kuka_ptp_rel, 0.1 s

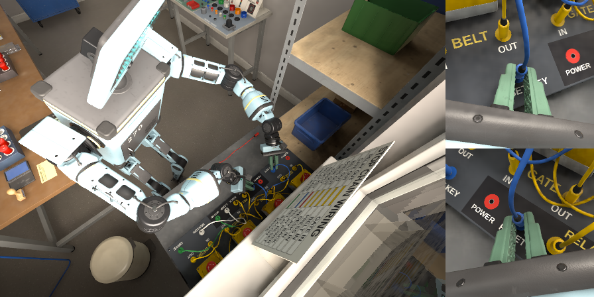R joints 100 11 -106 81 37 -51 74, 608 36 53, 61 25 -75, 38 -93 0, 12. L joints 89 35 -79 66 94 -42 -34, 669 178 55, 39 -52 -76, -80 -59 0, 12. Torso joints 430. Base. Camera 645 -311 983, -23 44 -87, 90 44 -1

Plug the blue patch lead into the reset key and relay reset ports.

R: PTP_REL {A1 -0.08, A2 -0.03, A3 -0.01, A4 -0.08, A5 -0.10, A6 0.04, A7 0.03}
R: GRIP(0.0)
L: PTP_REL {A1 0.08, A2 0.02, A3 -0.21, A4 -0.03, A5 0.19, A6 0.14, A7 -0.09}
L: GRIP(0.0)
